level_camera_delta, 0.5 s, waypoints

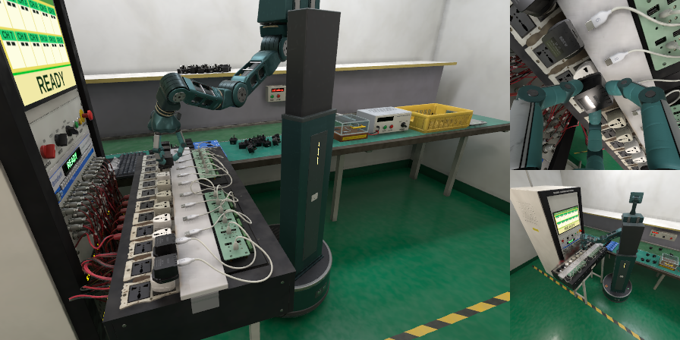R -299 327 838, -7 100 -2, 74 4 -67, 35, tips 0 -27 151, 20 12 151, -23 14 151. Base. Camera 540, -1 41 91, 100 2 0

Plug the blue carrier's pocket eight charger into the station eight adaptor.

R488512506501500501486t499529484i475486486m532473475 B500500500
